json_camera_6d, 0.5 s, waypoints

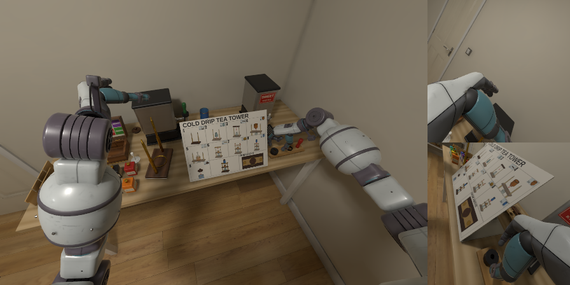R 347 18 883, 0 69 72, -85 -38 36, 30, tips 21 23 153, 22 93 154, 9 54 92. L -273 -159 493, 32 -41 85, 92 35 -17, 119, tips 21 13 152, 30 -130 154, 6 -130 154. Base. Camera 719, 0 -69 -73
{"right": {"position": [0.347, 0.018, 0.883], "rotation": [-0.525, 0.617, -0.587, -0.851, -0.381, 0.361], "gripper": 0.030, "thumb": [0.021, 0.023, 0.153], "index": [0.022, 0.093, 0.154], "middle": [0.009, 0.054, 0.092]}, "left": {"position": [-0.273, -0.159, 0.493], "rotation": [0.226, -0.841, -0.491, 0.921, 0.349, -0.173], "gripper": 0.119, "thumb": [0.021, 0.013, 0.152], "index": [0.030, -0.130, 0.154], "middle": [0.006, -0.130, 0.154]}, "base": [0.000, 0.000, 0.000]}

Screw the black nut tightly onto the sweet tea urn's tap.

{"right": {"position": [0.347, 0.040, 0.905], "rotation": [-0.390, 0.663, -0.639, -0.921, -0.280, 0.271], "gripper": 0.030, "thumb": [0.021, 0.022, 0.153], "index": [0.021, 0.093, 0.154], "middle": [0.009, 0.054, 0.092]}, "left": {"position": [-0.273, -0.159, 0.494], "rotation": [0.226, -0.841, -0.491, 0.921, 0.349, -0.173], "gripper": 0.119, "thumb": [0.021, 0.013, 0.152], "index": [0.030, -0.130, 0.154], "middle": [0.006, -0.130, 0.154]}, "base": [0.000, 0.000, 0.000]}
